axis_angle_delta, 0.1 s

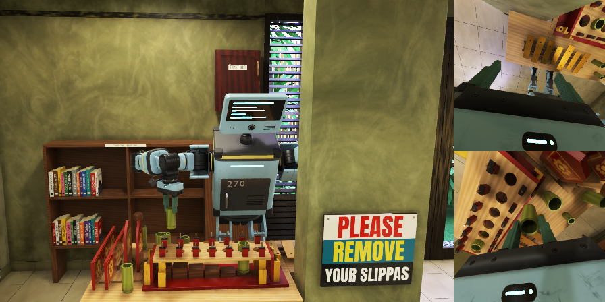R 511 -369 1012, -1 1 -100, -66 -75 0, 36. L 430 266 1234, 0 0 -100, 0 -100 0, 110. Base. Camera 2142 -248 1538, -98 7 -17, 7 100 1

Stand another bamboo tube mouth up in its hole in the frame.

right position: 4.6 2.3 0.7; rotation: -0.05 -0.06 1.00 6.0; gripper: 2.5
left position: 0.0 0.0 0.0
base: 0.0 0.0 0.0
